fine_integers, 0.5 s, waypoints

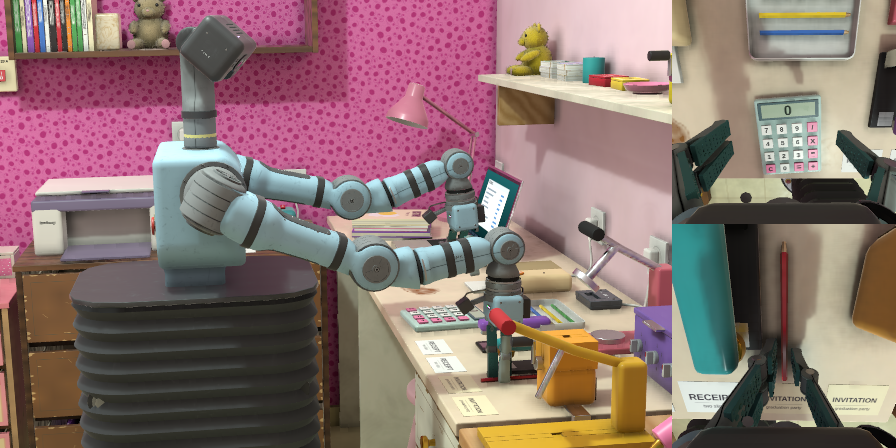R 546 -187 21, -1 0 -100, 2 -100 0, 17. L 581 212 115, 10 0 -99, 0 -100 0, 120. Camera 38 -1960 657, 12 97 -19, 99 -12 -2
54615,-18734,2055,31383,379,-117,1737,58100,21242,11456,-31356,-10,-1599,12000

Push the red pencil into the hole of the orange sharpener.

54654,-18753,1755,31385,518,-86,32,58099,21238,11432,-31357,-9,-1596,12000
